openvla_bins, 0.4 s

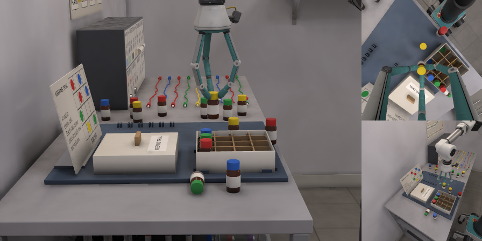R 76 -63 1268, 3 97 26, 22 25 -94, 19, tips 0 -16 198, 13 7 199, -14 9 199. Base. Camera 403, -2 -97 -25

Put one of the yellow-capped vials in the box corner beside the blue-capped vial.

120 144 119 128 128 128 6 128 128 128 128 128 128 128 128 128 128 128 128
